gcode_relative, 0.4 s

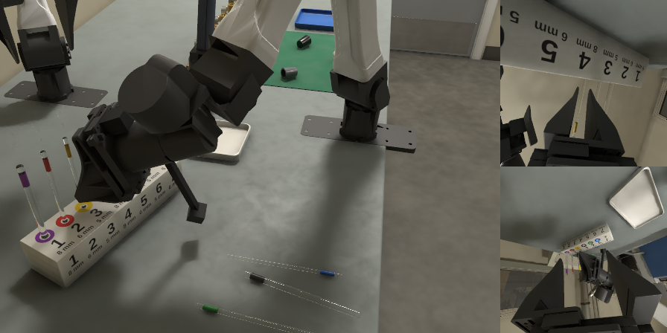R 240 -163 190, 36 41 -84, -77 64 -1, 75. L 402 -31 77, 10 -92 -37, 99 11 -1, 18. Camera 823 287 491, -77 -19 -61, -23 97 0

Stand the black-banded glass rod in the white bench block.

T2 G91 G1 X-3.2 Y17.7 Z-0.3 A1.4 B0.1 C0.0 S17.6
